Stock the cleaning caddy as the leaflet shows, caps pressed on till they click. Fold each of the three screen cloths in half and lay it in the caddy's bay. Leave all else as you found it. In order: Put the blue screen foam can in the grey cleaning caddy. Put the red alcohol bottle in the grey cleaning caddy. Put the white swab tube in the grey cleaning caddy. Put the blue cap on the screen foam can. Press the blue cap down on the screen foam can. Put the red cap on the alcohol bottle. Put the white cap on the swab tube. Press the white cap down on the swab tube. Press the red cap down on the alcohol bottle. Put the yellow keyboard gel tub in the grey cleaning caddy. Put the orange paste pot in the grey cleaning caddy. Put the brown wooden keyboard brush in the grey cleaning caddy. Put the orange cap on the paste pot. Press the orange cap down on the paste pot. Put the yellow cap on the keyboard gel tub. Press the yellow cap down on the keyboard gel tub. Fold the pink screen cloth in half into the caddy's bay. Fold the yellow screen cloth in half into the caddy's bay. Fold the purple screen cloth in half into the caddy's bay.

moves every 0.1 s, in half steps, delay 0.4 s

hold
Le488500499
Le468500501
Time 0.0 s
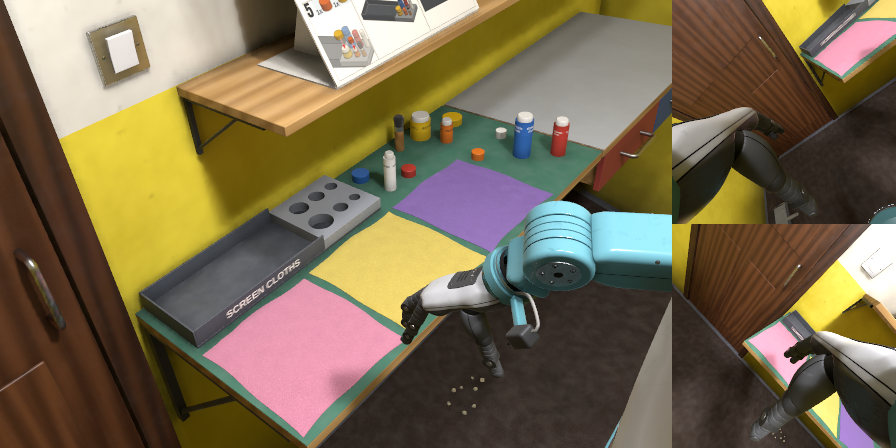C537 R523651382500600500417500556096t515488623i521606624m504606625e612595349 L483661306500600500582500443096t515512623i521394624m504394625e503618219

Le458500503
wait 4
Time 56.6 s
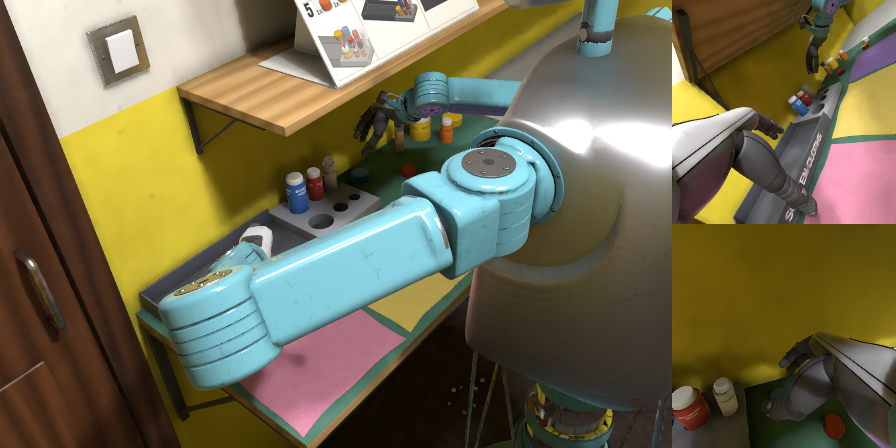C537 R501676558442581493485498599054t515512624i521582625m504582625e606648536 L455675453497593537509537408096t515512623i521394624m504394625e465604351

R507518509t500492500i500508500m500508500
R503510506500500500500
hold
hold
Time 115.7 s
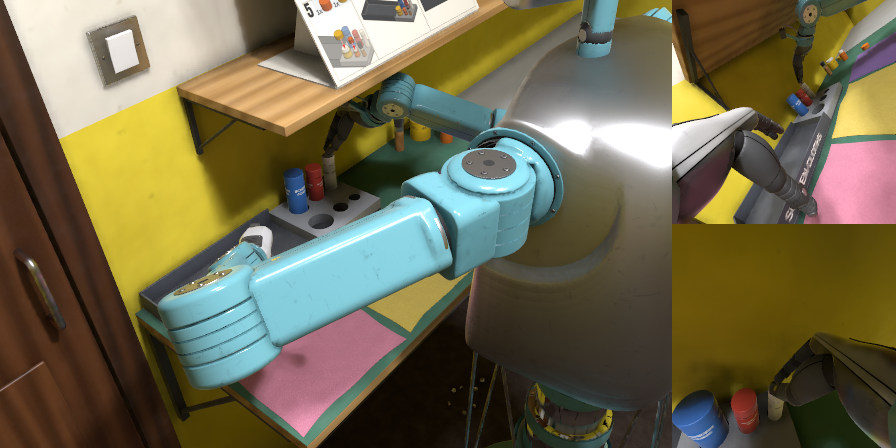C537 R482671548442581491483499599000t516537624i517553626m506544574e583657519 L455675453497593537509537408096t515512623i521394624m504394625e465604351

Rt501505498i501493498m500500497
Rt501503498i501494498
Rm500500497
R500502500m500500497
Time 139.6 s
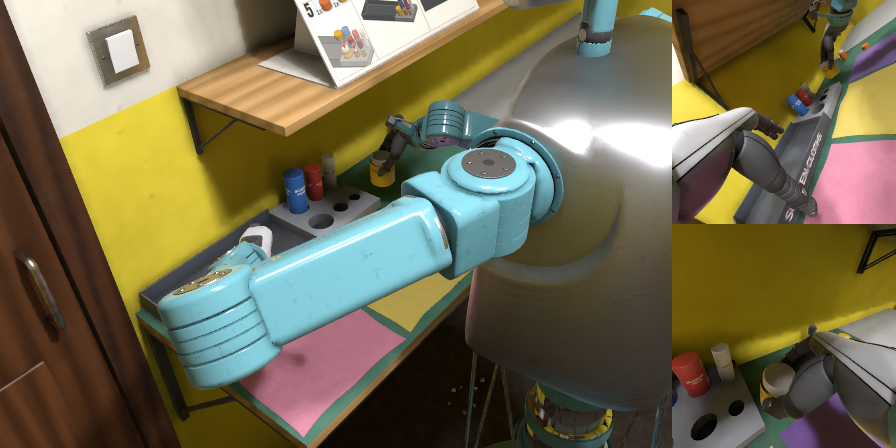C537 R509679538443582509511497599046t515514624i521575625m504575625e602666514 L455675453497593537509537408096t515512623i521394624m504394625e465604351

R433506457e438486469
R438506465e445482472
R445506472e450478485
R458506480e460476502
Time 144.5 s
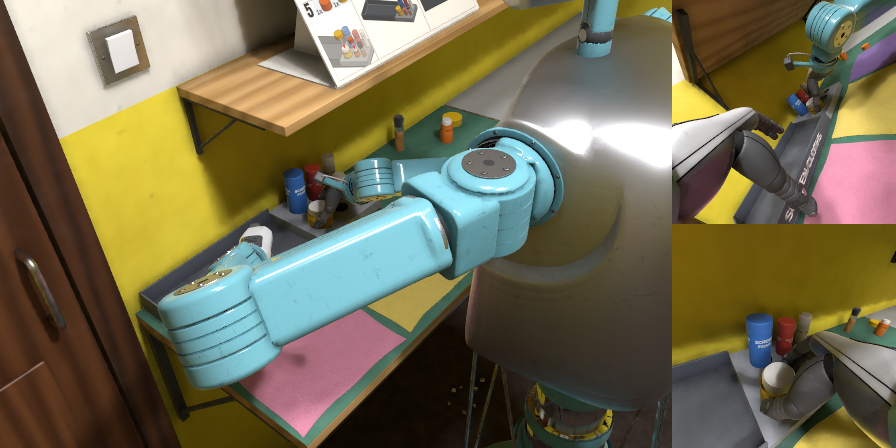C537 R476691515443582508511498599052t516511624i521578625m504578625e572660501 L455675453497593537509537408096t515512623i521394624m504394625e465604351

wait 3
R504494500
R508488499
R514480498
R520472498
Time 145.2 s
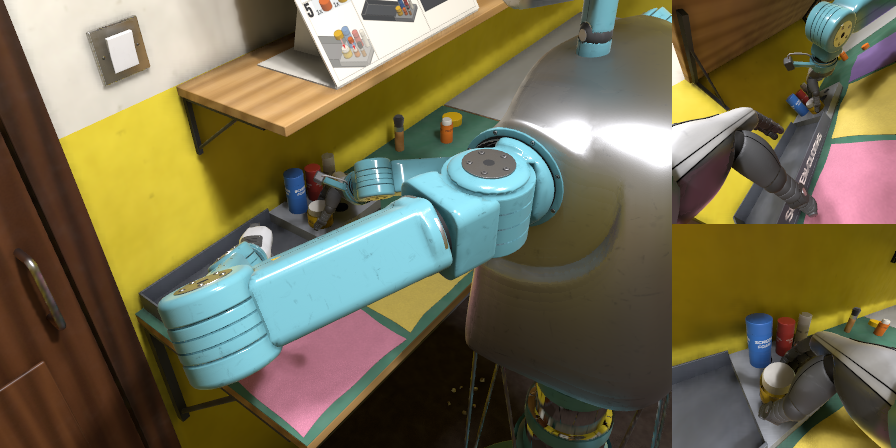C537 R476691515443582508511498599064t515507624i521586625m504586625e572660501 L455675453497593537509537408096t515512623i521394624m504394625e465604351

R528464497e514502517
R534460500
R541464510
R548472519
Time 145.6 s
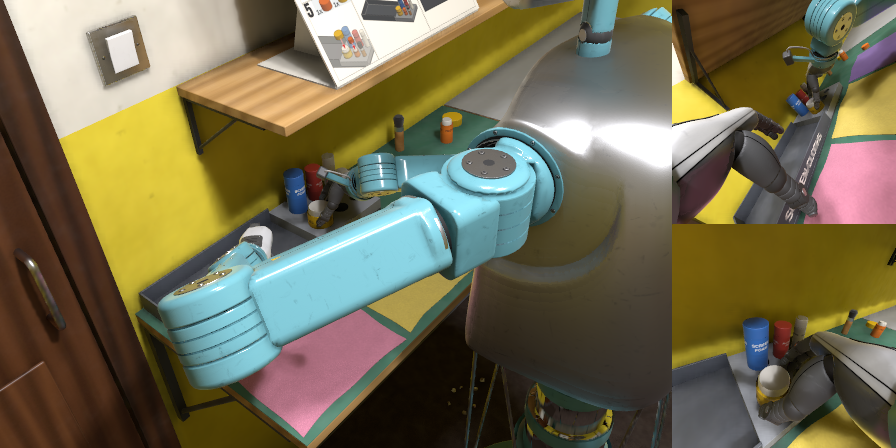C537 R478688515443582508511498599064t515507624i521586625m504586625e573661502 L455675453497593537509537408096t515512623i521394624m504394625e465604351

R558480532
R565486543e557506540
R570490551e565502545
R573494556t500501500e573500542
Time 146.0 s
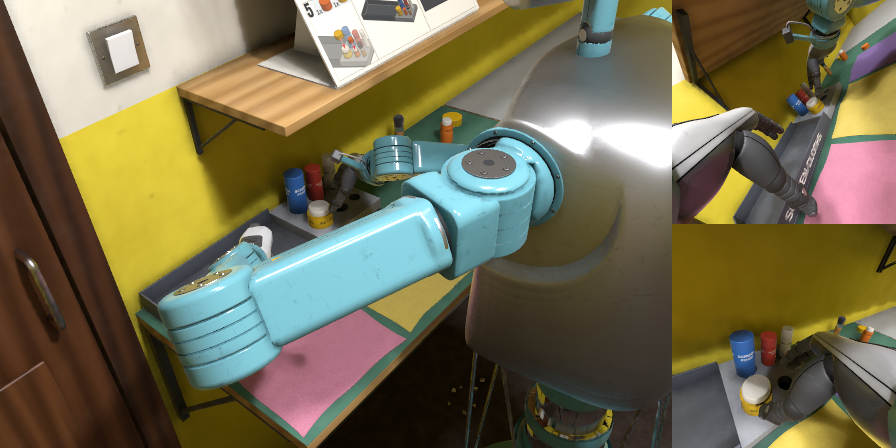C537 R486680516443582508511498599064t515507624i521586625m504586625e577662506 L455675453497593537509537408096t515512623i521394624m504394625e465604351

R571496561e579498540
R569496563500498500500t500502500i500499500m500499500e581492541
R568498569500496500500t500505500i500498500e585484543
R568500573500494500500t500502500m500498500e591476540
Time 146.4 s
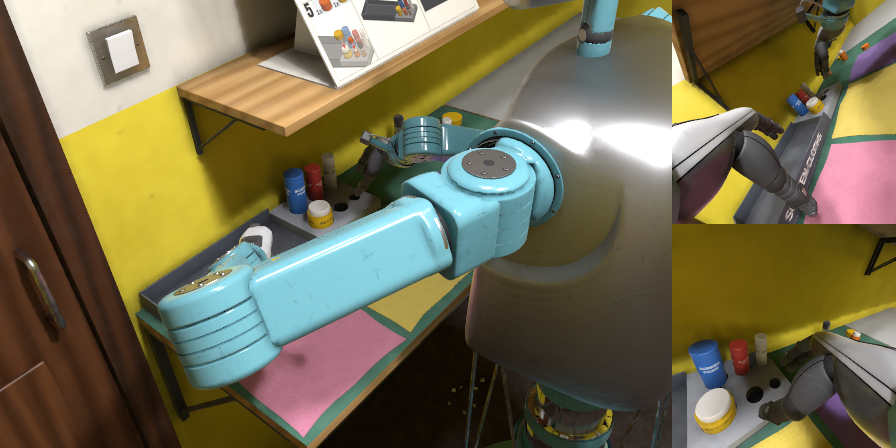C537 R500677525443582508511498599064t515507624i521586625m504586625e589663513 L455675453497593537509537408096t515512623i521394624m504394625e465604351

R569500575500494500500t500503500m500499500e593468538
R567500575500494502500t500507500i500496500m500497500e592460536
R565500577500494502500t500501500i500499500m500499500e590454532
R567500577500494500500t500505500i500497500m500498500e588448529
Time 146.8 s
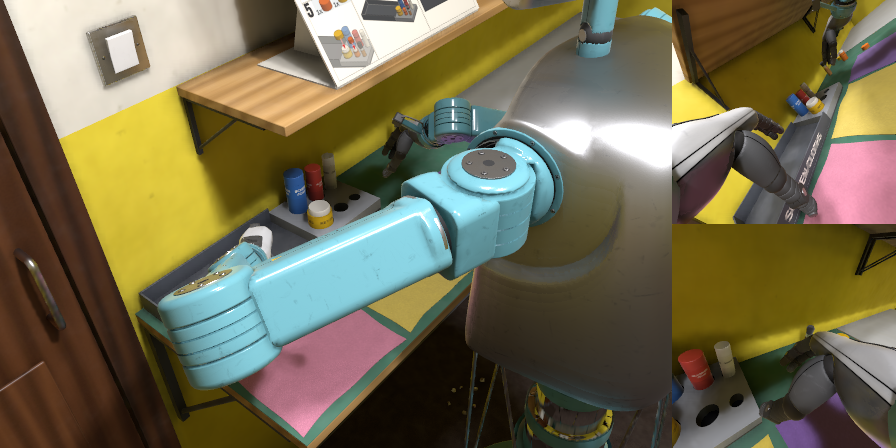C537 R515676539443582507509498600060t516510624i521585625m504585625e606661522 L455675453497593537509537408096t515512623i521394624m504394625e465604351

R567500577500494500500t499499500m500498500e583440525
R567500577502494500500t499500500i500498500m500497500e579434522
R565500577502494500500t500502500i500498500m500499500e570432518
R565502577500494500500t500507500i500496500m500498500e562432513
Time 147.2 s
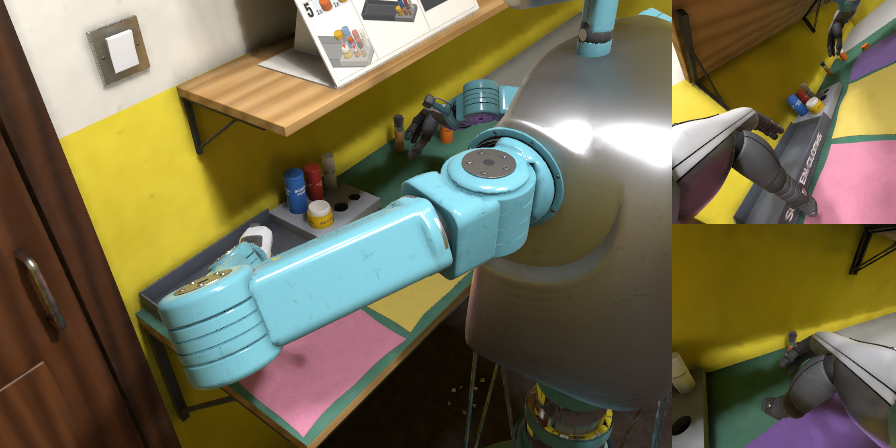C537 R529676555442581504504498600054t516514624i521582625m504583625e626653529 L455675453497593537509537408096t515512623i521394624m504394625e465604351

R559504576t500501500i500499500m500499500e549436511
R554506575500498502500t500505500i500496500m500497500
R548510573t500497500i501500500m500498500
R544510572t500498500
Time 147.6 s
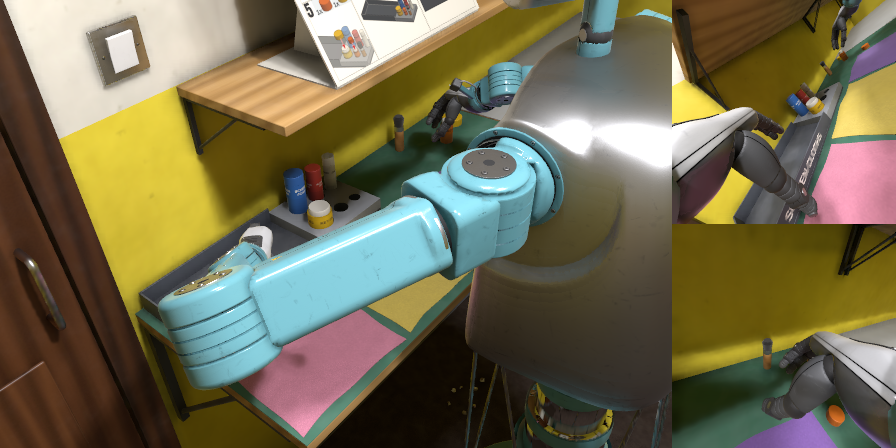C537 R543676570442581502499497600051t515515624i521580626m504581625e642640534 L455675453497593537509537408096t515512623i521394624m504394625e465604351

R538512570500500500500i500501500
R533514567t500499500
R524518556
R515522541
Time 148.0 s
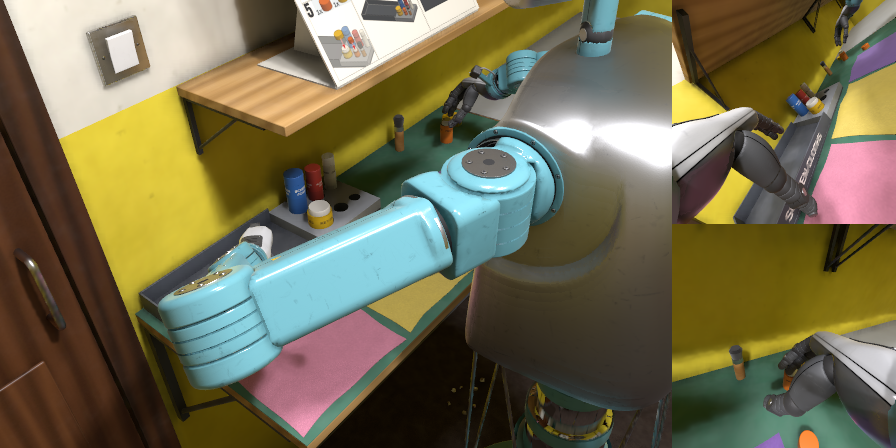C537 R554678586441581501498497600046t515518625i521578626m504578625e650628536 L455675453497593537509537408096t515512623i521394624m504394625e465604351

R499528524
R487530513
R478532504
R476532501
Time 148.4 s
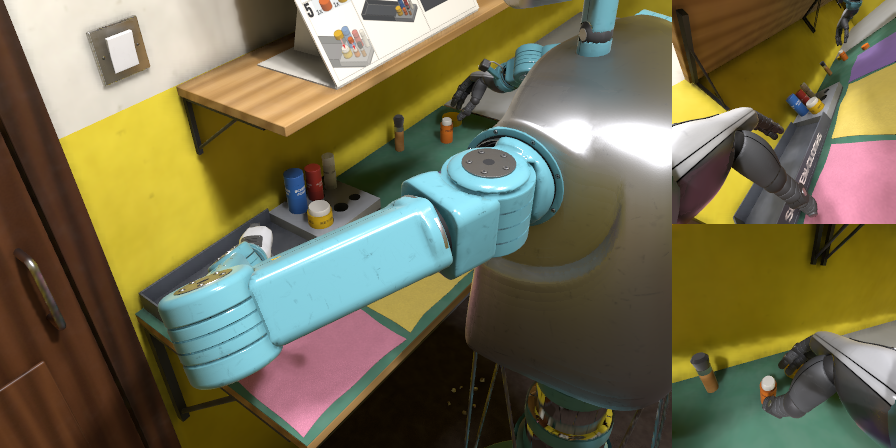C537 R560681599441581500497498600048t515516625i521578626m504578625e650626537 L455675453497593537509537408096t515512623i521394624m504394625e465604351

R478530498
R482526500
R488518501
R492512499
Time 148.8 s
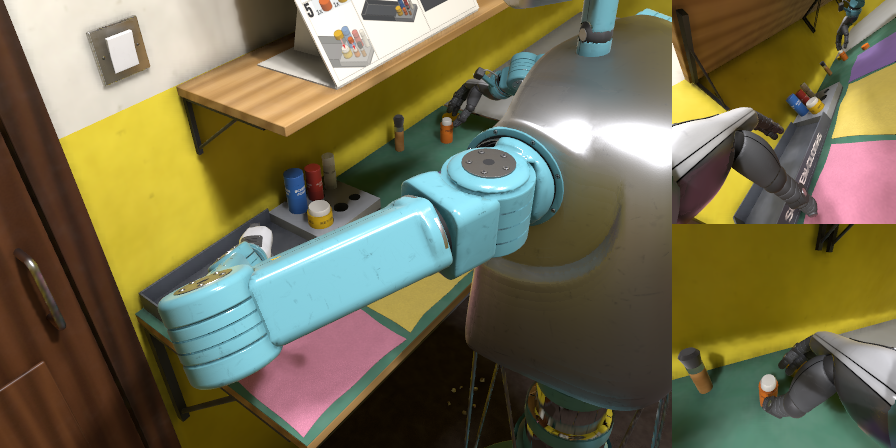C537 R557687601441581500497498600048t515516625i521578626m504578625e646631537 L455675453497593537509537408096t515512623i521394624m504394625e465604351

hold
R498502500
hold
hold
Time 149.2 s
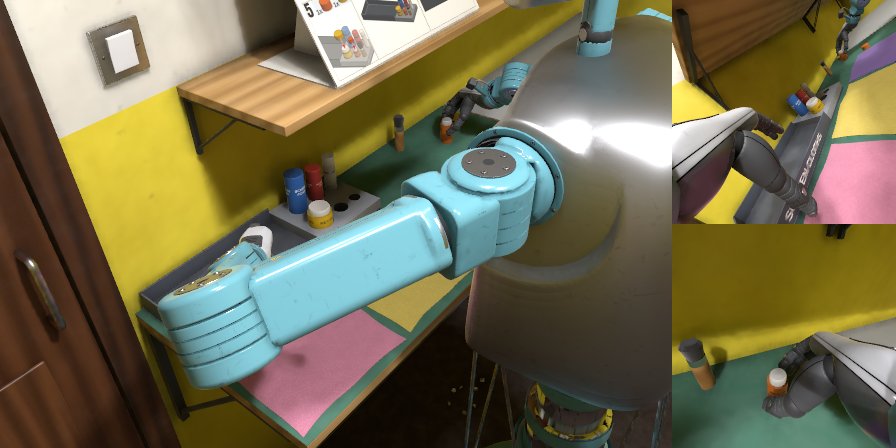C537 R554692601441581501497497600048t515516625i521578626m504578625e642637536 L455675453497593537509537408096t515512623i521394624m504394625e465604351

hold
R500498502
R500496502t500503500i500497500m500497500
Rt500505500i500495500m500495500
Rt500505500i500495500
Rt500505500i500494500m500495500
Rt500504500i500494500m500495500
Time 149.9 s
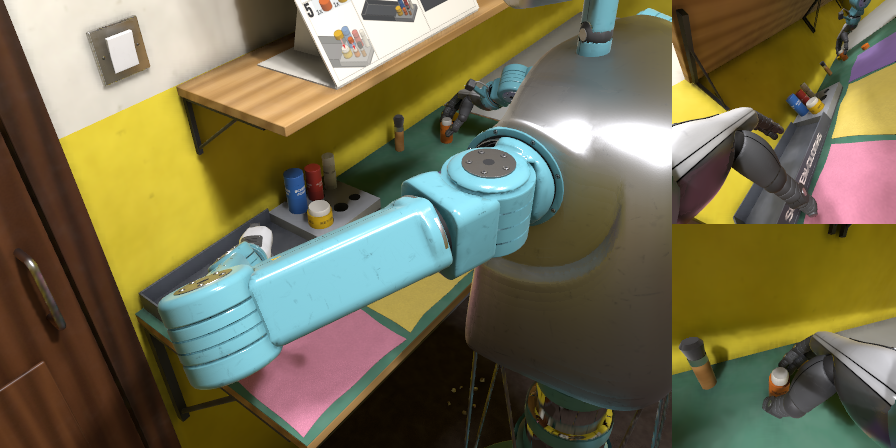C537 R554693601441581501498497600048t515516625i521578626m504578625e641638536 L455675453497593537509537408096t515512623i521394624m504394625e465604351

Rt500504500i500494500m500495500
Rt500504500i500494500m500495500
Rt500505500i500494500m500495500
Rt500505500i500497500m500495500
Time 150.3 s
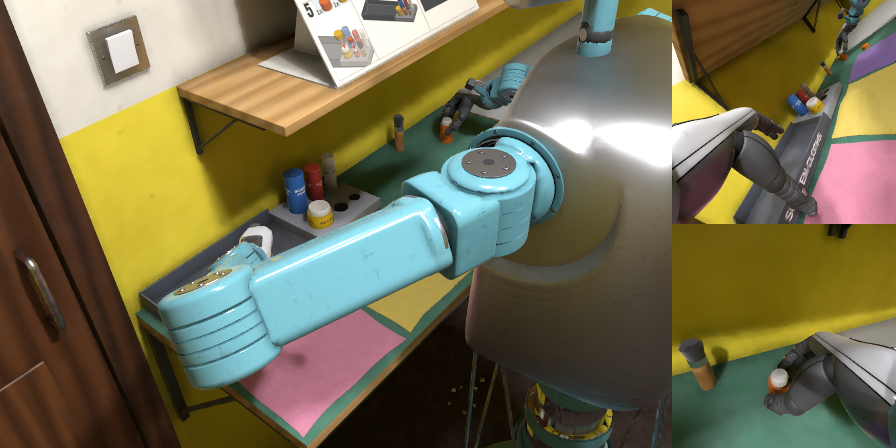C537 R554692602441581501498497600038t515521625i521573626m504573625e641637536 L455675453497593537509537408096t515512623i521394624m504394625e465604351

Rt500500499i500500499m500495500
Rt500505499i500496499m500499500
Rt500510498i500492498m500499499
Rt501512498
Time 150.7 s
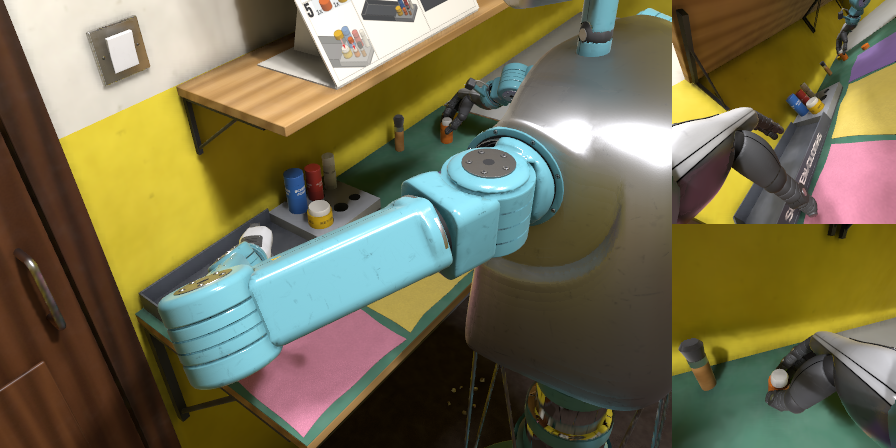C537 R554692602441581501498497600028t515524625i521567626m504567625e641637536 L455675453497593537509537408096t515512623i521394624m504394625e465604351

Rm500498498
Ri499492498m500497499
Rt501511497
hold
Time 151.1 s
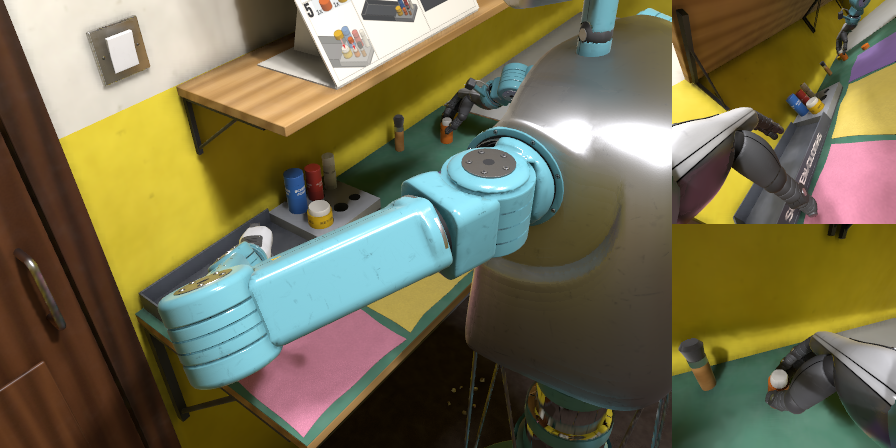C537 R554692602441581501498497600026t515525625i521565626m504566626e641637536 L455675453497593537509537408096t515512623i521394624m504394625e465604351

hold
R500494500t501512498i500491498
R500488498
R499476494m500496499
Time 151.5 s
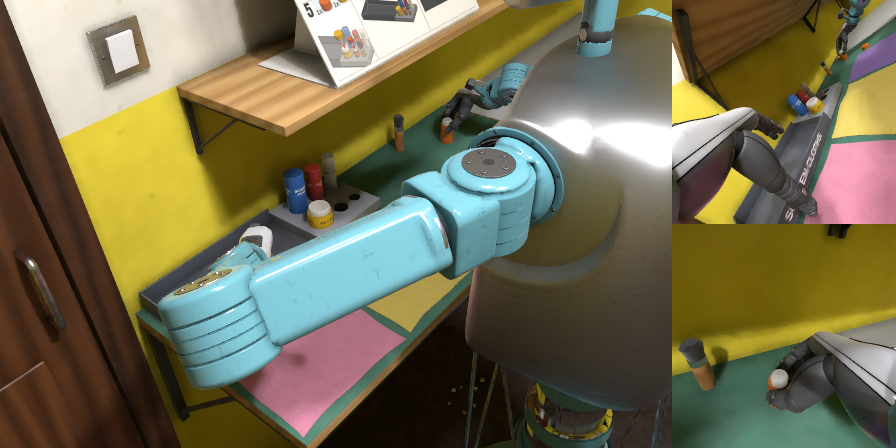C537 R554692602441581501498497600025t515525625i521565626m504566625e641637536 L455675453497593537509537408096t515512623i521394624m504394625e465604351

R497470488t501513497
R489466477
R482468466i499491497e508488503
R470474451e502498500
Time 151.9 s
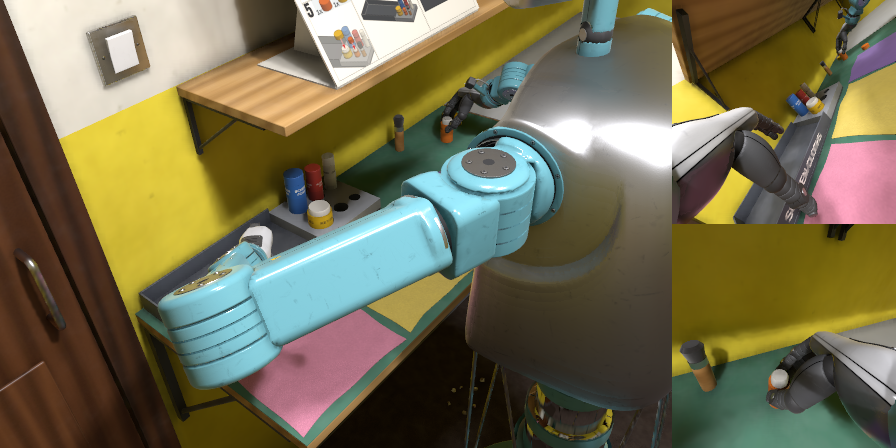C537 R554691601441581501497497600025t515526625i521565626m504566625e641637536 L455675453497593537509537408096t515512623i521394624m504394625e465604351

R461482438t502514496i499490497e496512496
R456488428
R454490427m501496498
R450490427
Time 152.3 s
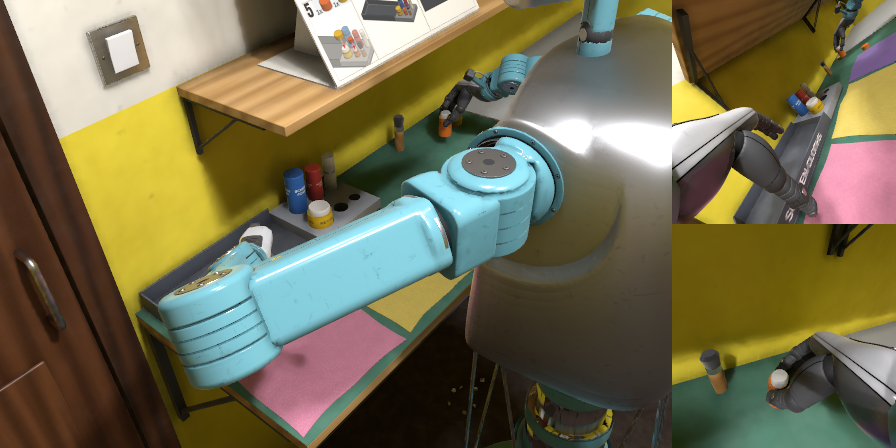C537 R552684597441581501498497600025t515526625i521565626m504566625e644634537 L455675453497593537509537408096t515512623i521394624m504394625e465604351

R448494425
R444496426
R440498428500498498500e446540488
R434498431e436540487
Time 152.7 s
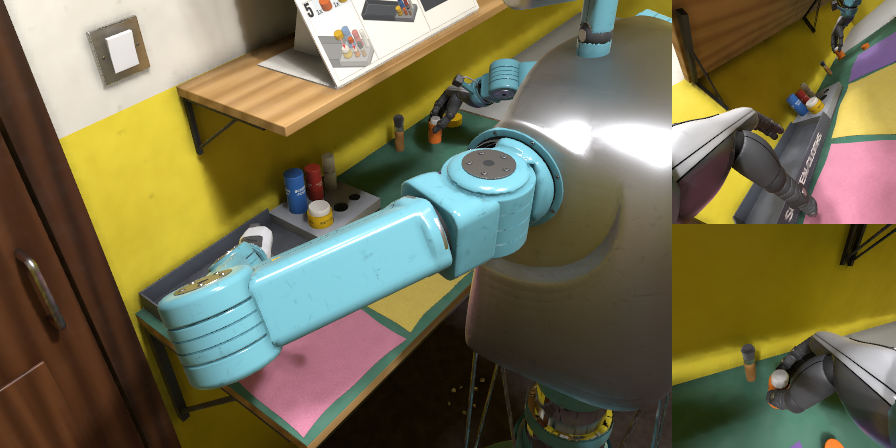C537 R543681583441581501498497600025t515526624i521565626m504566625e641639535 L455675453497593537509537408096t515512623i521394624m504394625e465604351

R432500429500500498500e430542484
R430502429500500498500e425540478
R430500429e423536476
R432500431e423530472
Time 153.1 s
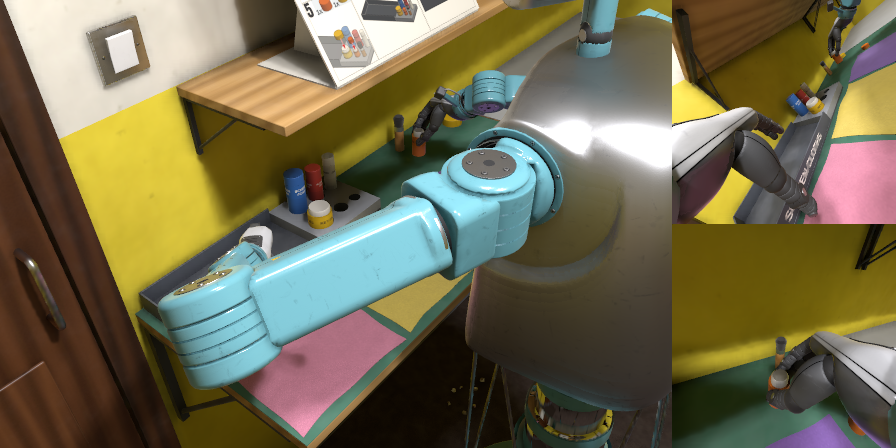C537 R531680568441581501497497600025t515526624i521565626m504566625e633648532 L456675453497593537509537408096t515512623i521394624m504394625e465604351

R432502431500500498500e422526470
R432500433e422520468
R435502435e424516468
R437502440
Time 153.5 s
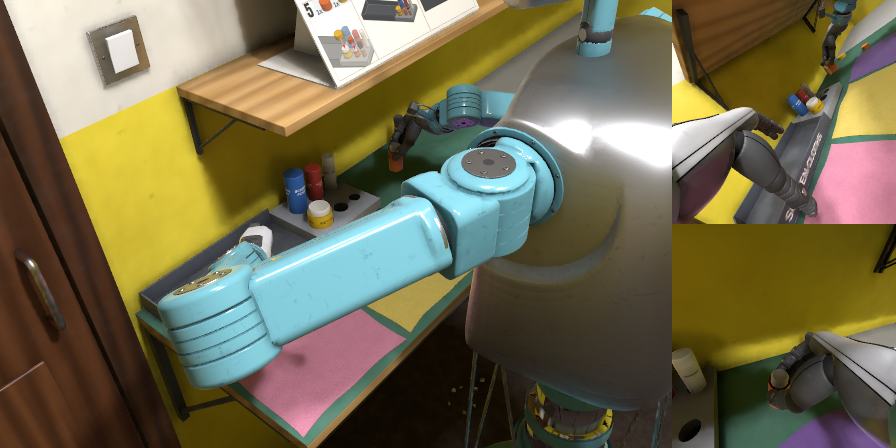C537 R516680553442582501497497600025t515526624i521565626m504566625e617656528 L455675453496593537509537408096t515512623i521394624m504394625e465603351

R440504446
R447506456
R454506463
R465508472
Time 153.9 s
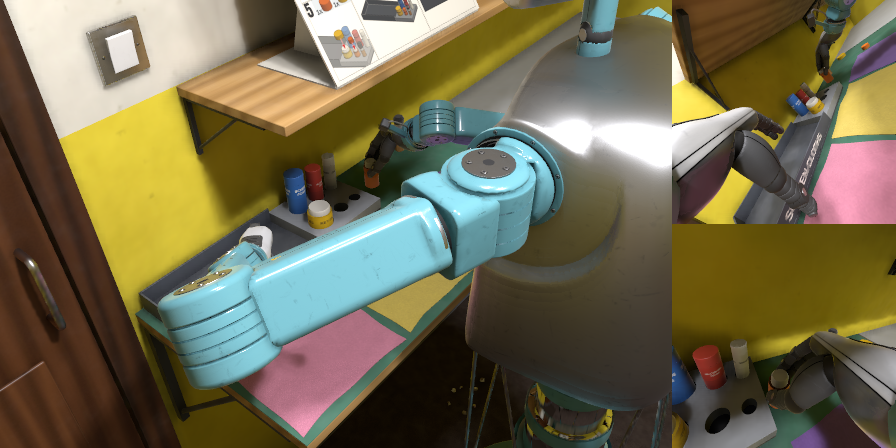C537 R502681539443582501497497600025t515526624i521565626m504566625e601661522 L455675453496593537509537408096t515512623i521394624m504394625e465604351

R474508481
R485506490
R491504493e490496501
hold
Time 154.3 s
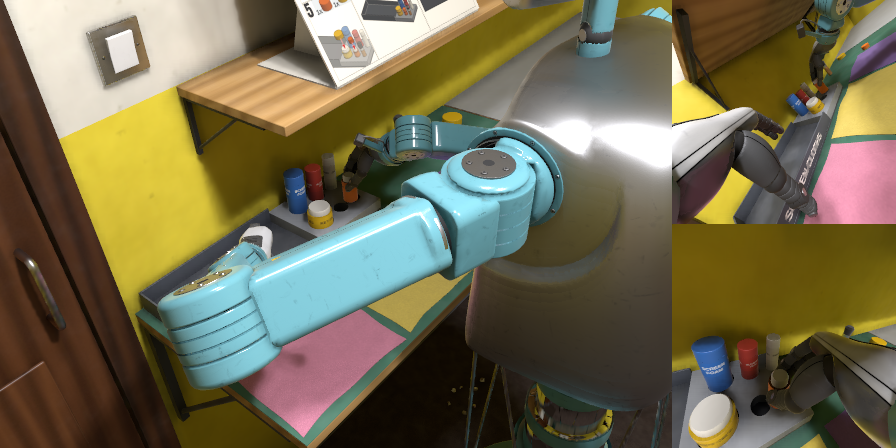C537 R491682529443582501497497600025t515526624i521565626m504566625e589662515 L455675453497593537509537408096t515512623i521394624m504394625e465604351

hold
hold
R500502502
hold
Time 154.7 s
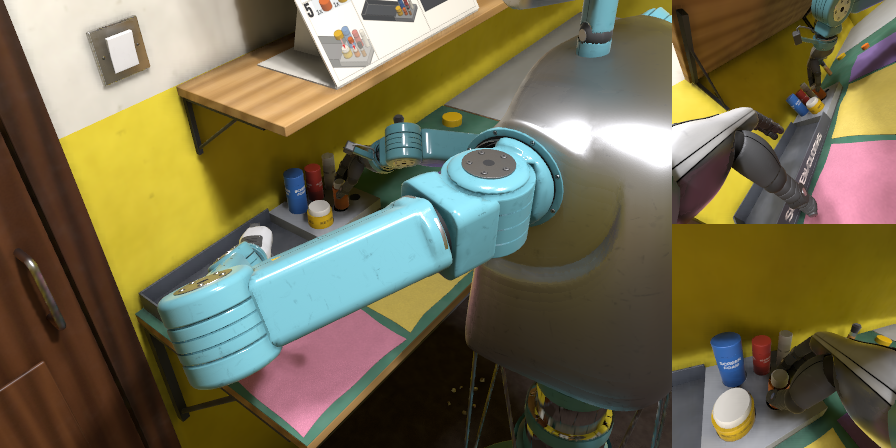C537 R487683526443582501497497600025t515526624i521565626m504566625e585662513 L455675453497593537509537408096t515512623i521394624m504394625e465604351

R498502502
R498502502
R498502502
R498502502
hold
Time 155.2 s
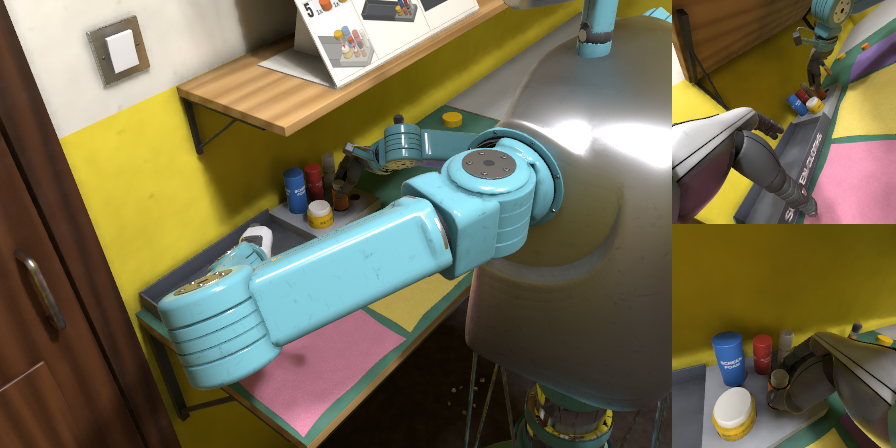C537 R486684526443582501497497600025t515526624i521565626m504566625e585662513 L455675453497593537509537408096t515512623i521394624m504394625e465604351

hold
hold
hold
R500502498
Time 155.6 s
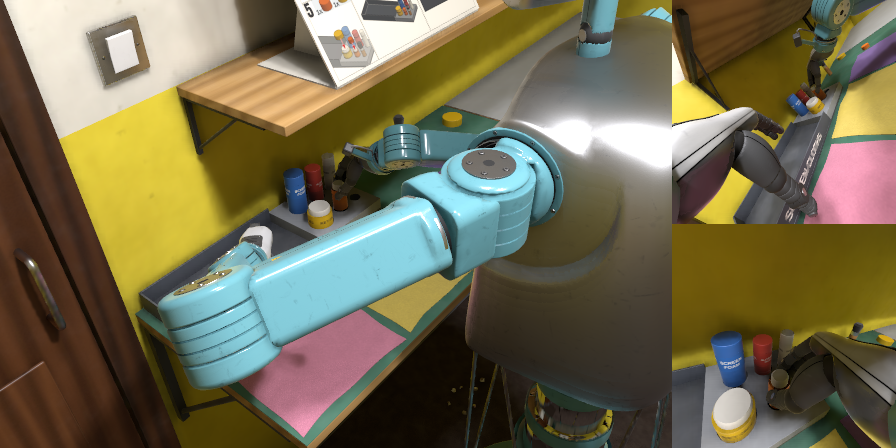C537 R486684527443582501497497600025t515526624i521565626m504566625e585662513 L455675453497593537509537408096t515512623i521394624m504394625e465604351

R500504498
R500508500500500498500
R500510500
R500514500
R500516498
R500516498
